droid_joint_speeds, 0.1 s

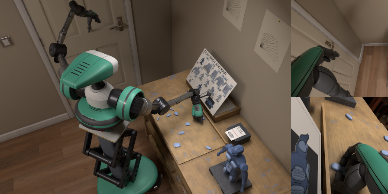R joints 43 9 26 37 135 95 -38, 446 -501 5, 10 -24 -96, -93 -37 -1, 8, tips 17 30 106, 18 63 108, 6 43 74, -10 40 66, -22 39 60. L joints 107 57 -46 96 79 -115 32, 432 306 629, 0 0 -100, -100 0 0, 96, tips 15 12 123, 21 -106 124, 4 -106 125, -13 -107 122, -28 -104 102. Torso joints 330. Base. Camera -758 -822 1633, 56 37 -74, 47 -88 -9

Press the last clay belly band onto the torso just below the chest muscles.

[0.02, 0.01, 0.00, -0.05, 0.00, -0.02, 0.02, 0.96, 0.002, 0.019, 0.001, 0.001, -0.012, 0.001, 0.000, 0.000, 0.000, 0.000, 0.000, 0.000, 0.000, 0.000, 0.000, 0.00, -0.01, -0.01, -0.01, -0.01, 0.00, 0.00, 0.00, 0.000, 0.000, 0.000, 0.000, 0.000, 0.000, 0.000, 0.000, 0.000, 0.000, 0.000, 0.000, 0.000, 0.000, 0.000, 0.000, 0.000, 0.000, 0.00]
